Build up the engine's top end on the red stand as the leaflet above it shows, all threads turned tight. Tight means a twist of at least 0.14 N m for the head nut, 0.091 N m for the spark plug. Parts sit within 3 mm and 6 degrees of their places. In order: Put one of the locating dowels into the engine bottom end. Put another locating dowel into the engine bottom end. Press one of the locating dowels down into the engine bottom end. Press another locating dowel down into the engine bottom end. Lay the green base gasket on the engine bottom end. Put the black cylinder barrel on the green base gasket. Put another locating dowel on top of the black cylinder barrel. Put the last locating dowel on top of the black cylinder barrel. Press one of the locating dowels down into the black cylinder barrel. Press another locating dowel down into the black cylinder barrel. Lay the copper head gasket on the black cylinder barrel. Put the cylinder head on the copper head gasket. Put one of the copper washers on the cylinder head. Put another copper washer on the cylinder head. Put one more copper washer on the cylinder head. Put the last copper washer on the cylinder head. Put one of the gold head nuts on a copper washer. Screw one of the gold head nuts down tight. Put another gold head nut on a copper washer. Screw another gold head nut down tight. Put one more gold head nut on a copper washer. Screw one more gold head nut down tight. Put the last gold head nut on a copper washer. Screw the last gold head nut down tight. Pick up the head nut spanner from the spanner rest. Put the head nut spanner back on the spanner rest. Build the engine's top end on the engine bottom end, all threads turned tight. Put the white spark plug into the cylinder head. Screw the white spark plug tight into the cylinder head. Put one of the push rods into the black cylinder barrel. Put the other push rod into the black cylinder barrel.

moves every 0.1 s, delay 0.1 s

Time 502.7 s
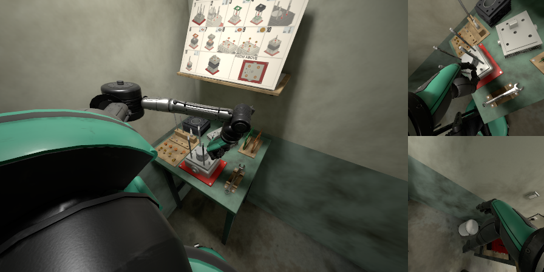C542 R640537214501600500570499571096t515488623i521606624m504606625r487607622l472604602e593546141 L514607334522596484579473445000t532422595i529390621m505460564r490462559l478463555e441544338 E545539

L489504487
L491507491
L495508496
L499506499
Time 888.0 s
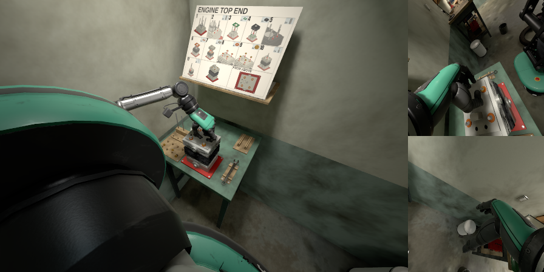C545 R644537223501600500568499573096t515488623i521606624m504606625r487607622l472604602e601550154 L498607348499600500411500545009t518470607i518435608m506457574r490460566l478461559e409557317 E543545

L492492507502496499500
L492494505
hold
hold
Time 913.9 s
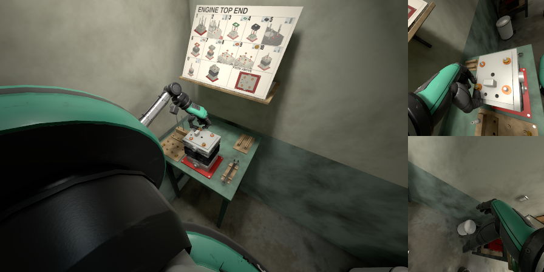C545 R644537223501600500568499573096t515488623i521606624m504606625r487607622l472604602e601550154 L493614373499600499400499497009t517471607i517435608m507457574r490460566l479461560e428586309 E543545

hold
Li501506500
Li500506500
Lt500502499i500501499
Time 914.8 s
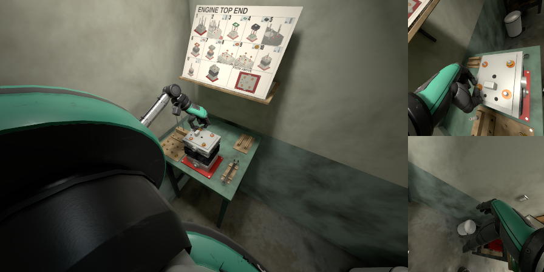C545 R644537223501600500568499573096t515488623i521606624m504606625r487607622l472604602e601550154 L493614373499600499400499491001t518466605i518442608m507457571r490460563l479461557e427588307 E543545

L502500499500539500500m500500497r500500497e514486527
L502501499500550500500m500500497r500500497l500500498
L503501499500556500500e520470539
L503500498500555500500m500500497r500499497l500500498e517462539
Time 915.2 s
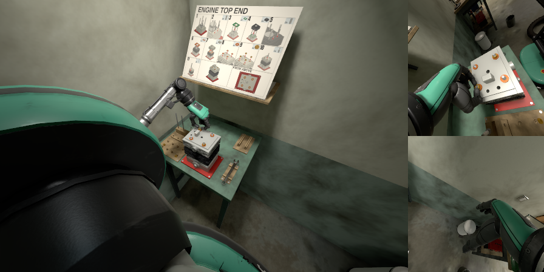C545 R644536223501600500568499573096t515488623i521606624m504606625r487607622l472604602e601550154 L494614373499600500411499547001t518466606i518443608m507457568r490460560l479460554e432582317 E543545

L501500499500546500500e515466531
L500500499500534499500m500500497l500499498e513477520
L500500500500518499500
L500500500500507500500m500499498r500499499l500499499
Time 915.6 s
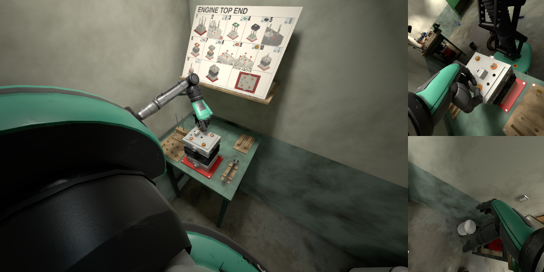C545 R644537223501600500568499573096t515488623i521606624m504606625r487607622l472604602e601550154 L494614372500600500453500588001t518466606i518443608m507457564r490459557l479460552e438570329 E543545

hold
hold
Lt499496498m500499500r499499499l500499500
hold
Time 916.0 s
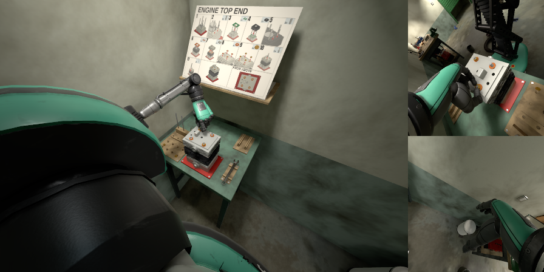C545 R644537223501600500568499573096t515488623i521606624m504606625r487607622l472604602e601550154 L494614372500600500455500589002t518466606i518443608m507456563r490459556l478459551e439569330 E543545

hold
Lt500498499i501504498
Lt501500500i500501500r501500500
Lt500501500i500499500l500501500
Lt500502500i500498500
Lt500503501i500498500
Lt500503500i500497500
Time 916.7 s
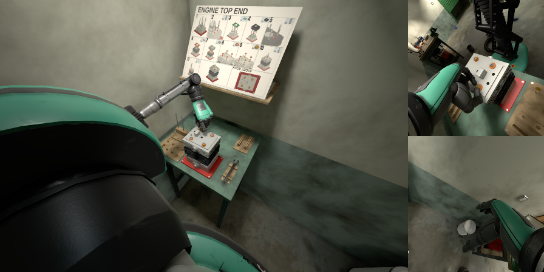C545 R644537223501600500568499573096t515488623i521606624m504606625r487607622l472604602e601550154 L494614373499600500455500589004t519467606i518441609m507455563r491458556l478459551e439569330 E543545

Lt499503500i499494499m500501504r500501504l500500502
L500500500i499496499m500502507l501501503
Lm500502508r500503504l501502506
Lm499500506r499501505
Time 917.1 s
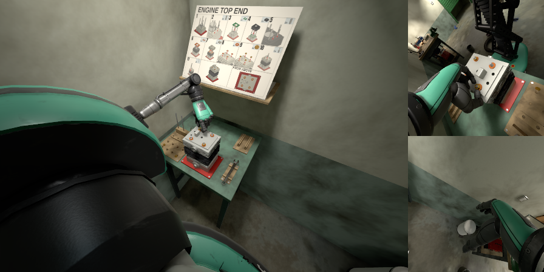C545 R644537223501600500568499573096t515488623i521606624m504606625r487607622l472604602e601550154 L494614373499600500455500589009t518471606i518436608m507456567r491459559l478459553e439569330 E543545

L500500500500494500500m499499504l500500503e492495500
L500500501500484500500r500499503l500500502e481491498
L498500501500471500500r500500502
L498500501500459500500m500500501r500500502l501500501
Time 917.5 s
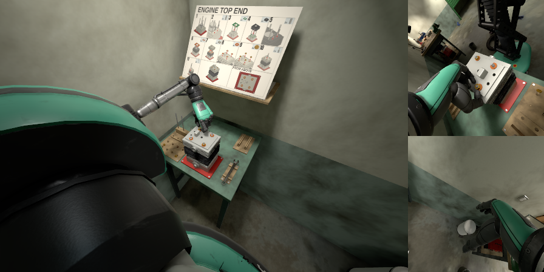C545 R644537223501600500568499573096t515488623i521606624m504606625r487607622l472604602e601550154 L494614373499600500446500584010t518471606i517435608m506456573r490460564l478461558e436567330 E543545

L497499501500451499500l501500501e456494478
L497499501500449499500
L498499501500448499500e458487474
L499500500500448500500e465492473
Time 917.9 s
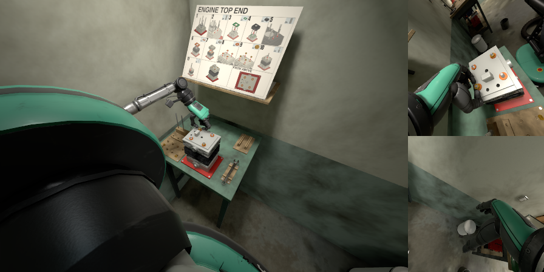C545 R644536223501600500568499573096t515488623i521606624m504606625r487607622l472604602e601550154 L493614373499600499407499536010t518471606i517435608m506457574r490460566l479461559e420564322 E543545

L498500500501448500500
L498499500501447500500e479505473
L498499499501452499500
L498499499500461499500
